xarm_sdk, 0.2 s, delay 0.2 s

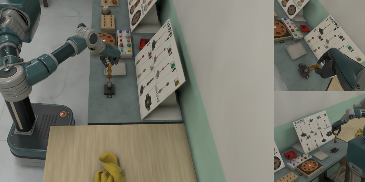R 473 -162 177, 0 0 -100, 85 53 0, 4, tips 16 34 124, 15 62 125, 6 45 62, -10 43 56, -22 42 51. Base. Camera 560 -1099 1069, 4 66 -75, 100 4 8
arm.set_servo_cartesian([473.4, -161.7, 177.3, -179.8, 0.0, 121.9])
arm.set_gripper_position(39)
arm.move_thumb(15.5, 34.1, 123.8)
arm.move_index(15.4, 61.6, 124.7)
arm.move_middle(6.4, 45.5, 62.4)
arm.move_ring(-10.0, 42.7, 55.7)
arm.move_little(-22.0, 42.2, 50.7)
base.move(0.0, 0.0, 0.0)

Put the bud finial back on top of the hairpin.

arm.set_servo_cartesian([474.4, -161.3, 175.7, -179.7, -0.2, 87.4])
arm.set_gripper_position(0)
arm.move_thumb(16.5, 51.1, 117.8)
arm.move_index(18.4, 45.1, 118.7)
arm.move_middle(6.3, 44.7, 63.2)
arm.move_ring(-10.1, 42.9, 55.6)
arm.move_little(-21.3, 41.3, 51.3)
base.move(-0.1, 0.0, 0.0)
